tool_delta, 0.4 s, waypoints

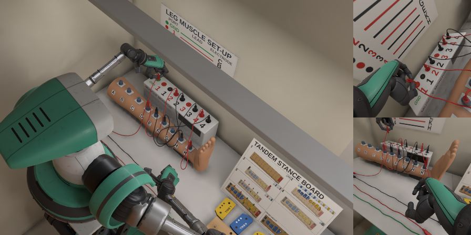R 7 1483 757, -40 86 31, 61 0 80, 11, tips 17 28 106, 17 66 108, 6 44 74, -10 40 66, -22 39 60. L -6 1386 1218, 14 99 -1, -95 13 -27, 1, tips 18 -35 106, 19 -56 109, 7 -45 63, -10 -43 56, -22 -42 51. Base. Camera 2420, 5 81 58, 100 -6 0

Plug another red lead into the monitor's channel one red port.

R500500500500500500501t500499500i500500500m500499499r500500500l500500500 L471475550498494502499t503478486i505522484m500500501r500499500l501501501 B500500500
